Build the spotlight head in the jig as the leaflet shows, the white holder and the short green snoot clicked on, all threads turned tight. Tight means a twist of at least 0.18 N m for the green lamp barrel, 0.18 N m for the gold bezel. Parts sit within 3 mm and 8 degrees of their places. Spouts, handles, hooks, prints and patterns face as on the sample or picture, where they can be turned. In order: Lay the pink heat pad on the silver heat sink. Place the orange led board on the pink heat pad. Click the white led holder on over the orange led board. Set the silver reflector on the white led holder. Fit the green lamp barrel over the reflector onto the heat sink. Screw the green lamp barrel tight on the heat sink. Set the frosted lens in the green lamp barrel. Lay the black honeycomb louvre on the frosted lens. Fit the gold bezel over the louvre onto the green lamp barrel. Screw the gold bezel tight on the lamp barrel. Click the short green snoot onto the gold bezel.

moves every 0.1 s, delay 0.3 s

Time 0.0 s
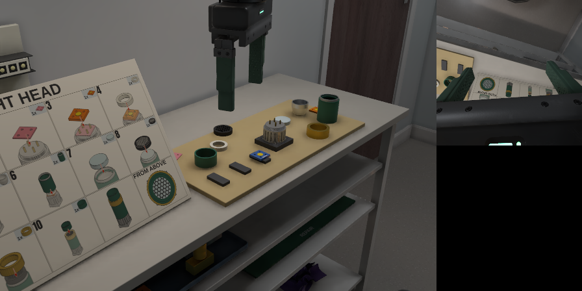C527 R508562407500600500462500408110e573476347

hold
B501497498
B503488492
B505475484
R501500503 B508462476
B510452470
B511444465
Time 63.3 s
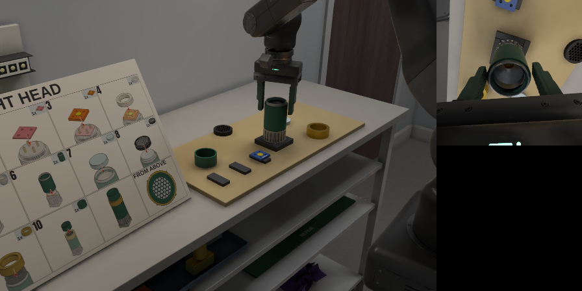C527 R536617526499600500404500527068e564497463

R500500499500439500500
R501499499500439500500
R501499499500439500500
R500499499500439500500
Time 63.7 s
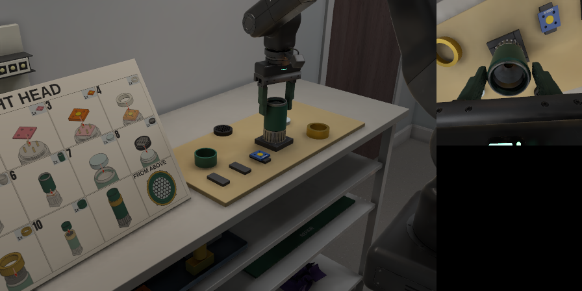C527 R536618526500600500418500442068e564497463

R500499499500440501500
R500499499500440501500
R501499499500439500500
R501500499500439500500
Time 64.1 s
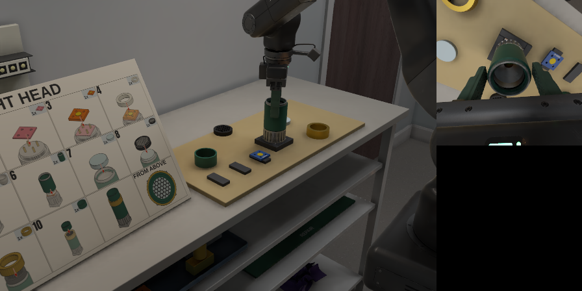C527 R536617526500600500494500400068e564497463

R500500499500440500500
R500499499500440500500
R500499499500439501500
R501499499500440501500
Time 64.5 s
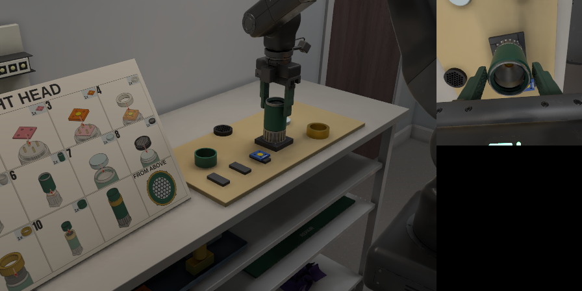C527 R536618526500600499574499432068e564497463

R501499499500446500500
R500499499501455500500
R500499499500472501500
R501499499500489500500
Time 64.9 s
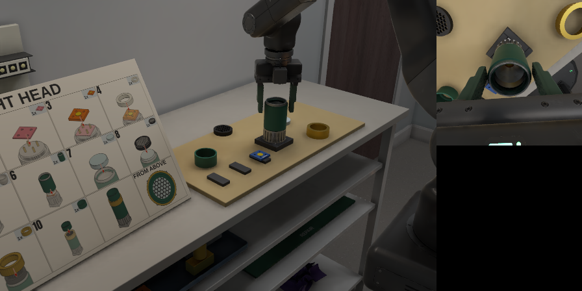C527 R536617526500600500599500513068e564497463

hold
R500500499
R500500499500500500485
hold
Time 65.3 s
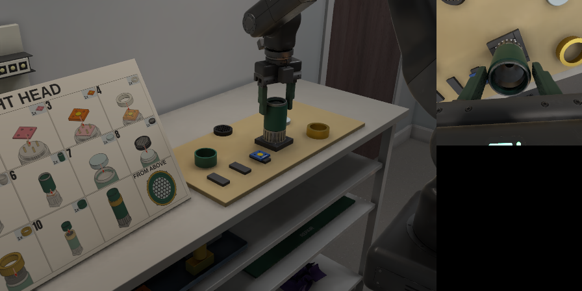C527 R536617526500600500589500546068e564497463

hold
hold
hold
hold
R500499499500501500495
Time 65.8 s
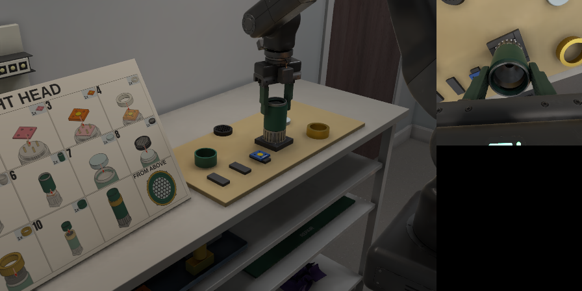C527 R536618526501600500589500546058e563497463

R500499499500513501500
R500499499500529501500
R500499499500544500500
R500499499501554500500
R500499499501559500500
R500499499500560500500
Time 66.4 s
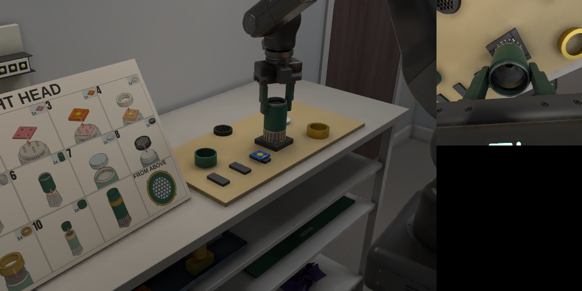C527 R536618526500600500596500527058e564497463

R500499500500561500500
R500499499501561500500
R500499499501560500500
R500499499500560500500
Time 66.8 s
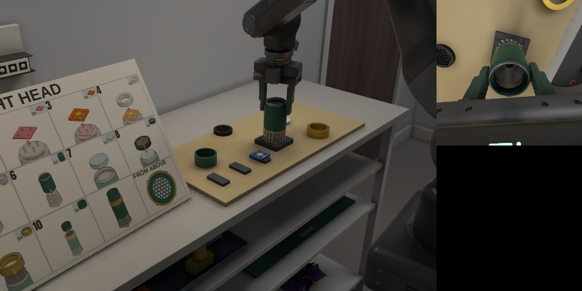C527 R536618526500600500585500447058e564497463

R501499500500561500500
R501499499500561500500
R501499499500560500500
R500499499500560500500
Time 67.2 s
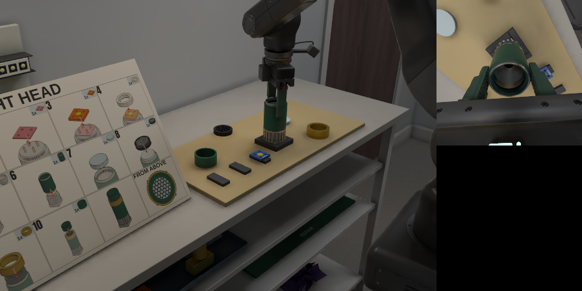C527 R536618526500600500512500401058e564497463

R500499499500560499500
R500499499500561499500
R501500499500561500500
R501500499500560500500
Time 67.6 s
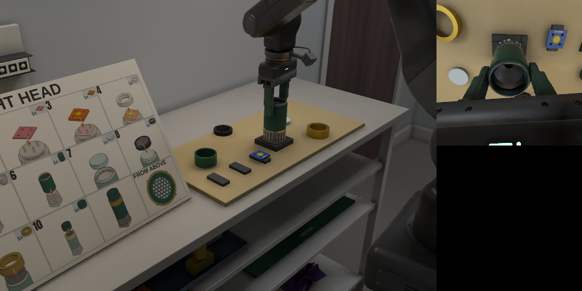C527 R536618526500600500431500428058e564497463

R501500499500560500500
R500500499500561500500
R500500498500561500500
R500500499500560500500
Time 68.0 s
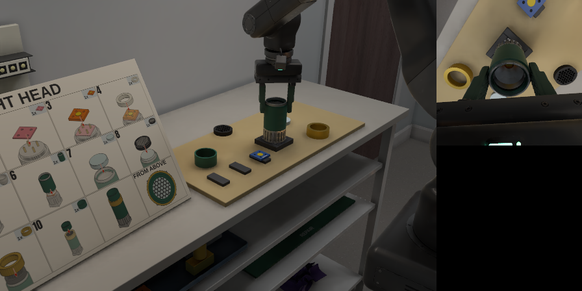C527 R536618526500600500400500508058e564497463

R500500499500561500500
R500499499500500500500
hold
hold
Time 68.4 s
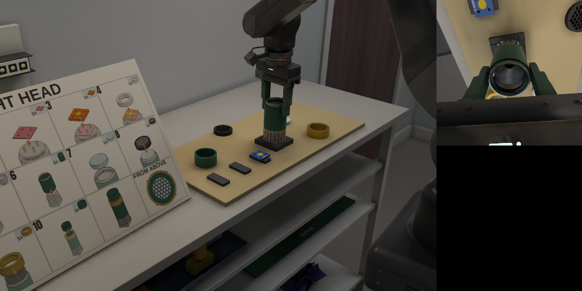C527 R536618526500600500442500581058e563497463

hold
hold
R501499499500501500500
R501499499500509500500
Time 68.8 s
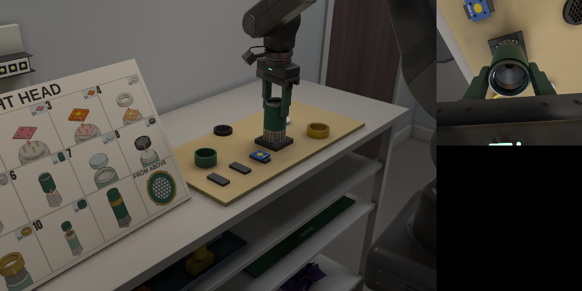C527 R536618526500600500442500582057e563497463

R500499499501518500500
R500499499501527500500
R500499499500530500500
R500499500500520500500
R501499499500510500500
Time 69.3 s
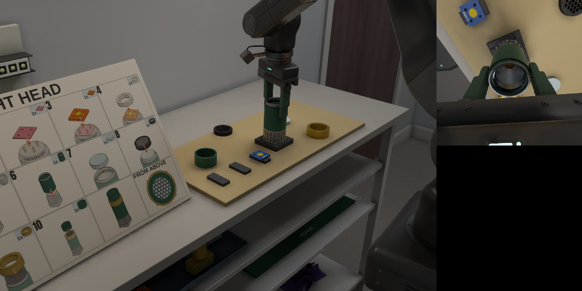C527 R536618526500600500457500590057e564497463

hold
hold
hold
hold
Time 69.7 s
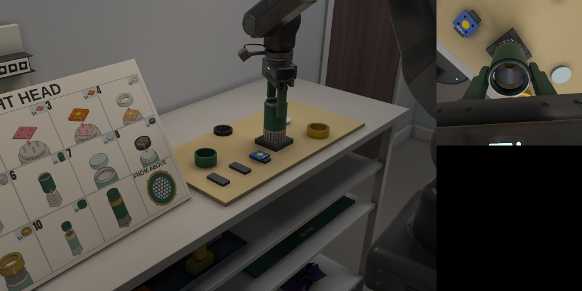C527 R536618526500600500477500597058e563497463

R501499499
hold
hold
R501499499500503500512
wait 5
R500494500
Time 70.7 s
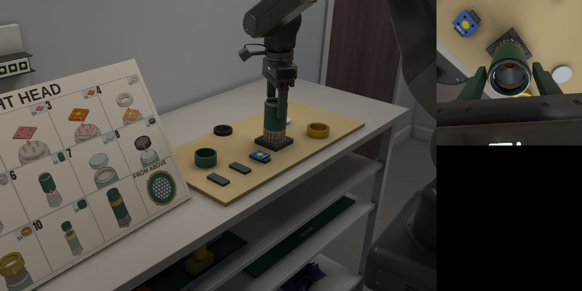C527 R536618526500600500478500598070e564497463

R501483500500499500500
R502470504500497500500
R504461511500493500500
R508467525500489500500
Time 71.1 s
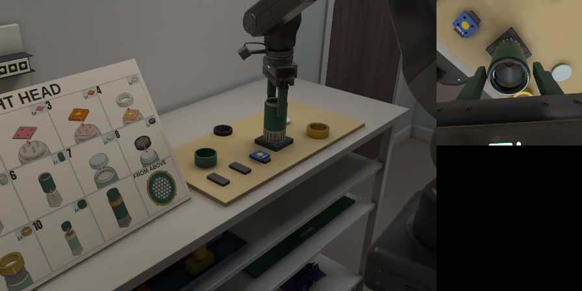C527 R536616527500600500479500598070e564497463

R513483540500486500500
R514505548500484500500
R514524546500483500500
R512537540500482500500
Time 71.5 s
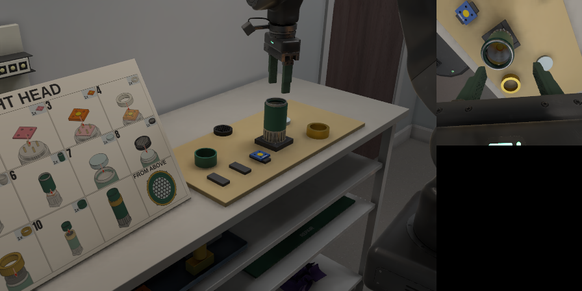C527 R539603534500600500467500595070e568494461

R511545533501482500500
R509546524501484500500
R505543515501485500500
R503535509501488500500
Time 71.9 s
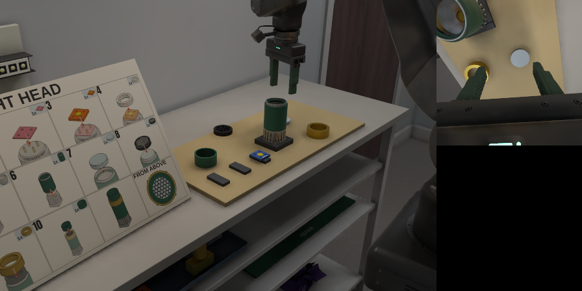C527 R544614553500600499444501583070e567505476

R501525503501492500500
R500514500501496500500
R500505499500498500500
hold
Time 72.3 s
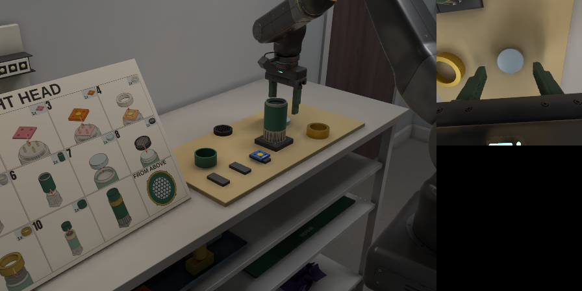C527 R546631560500600500429500571070e565516487

hold
hold
hold
hold
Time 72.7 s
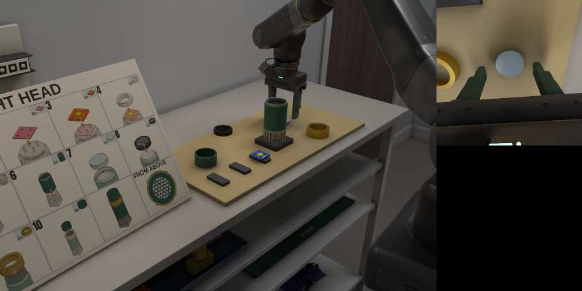C527 R546634560500600500427500569070e564519489

R499499498
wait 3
R500504499
R500510499
R500511499
R500508499
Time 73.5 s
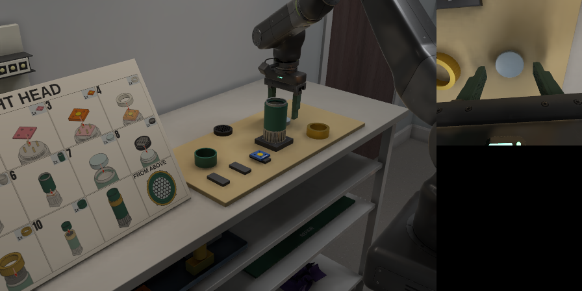C527 R546634560500600500427500569070e564519489

R500503499
hold
hold
R500499499501500500469
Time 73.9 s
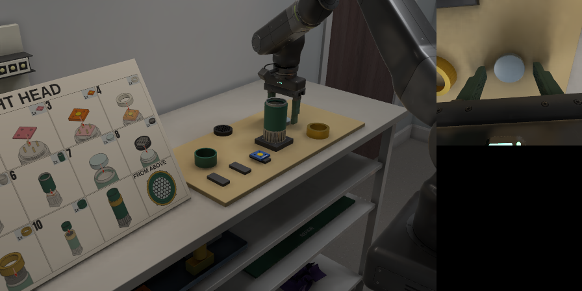C527 R546638560500600500427500569070e563521490

hold
hold
hold
hold
hold
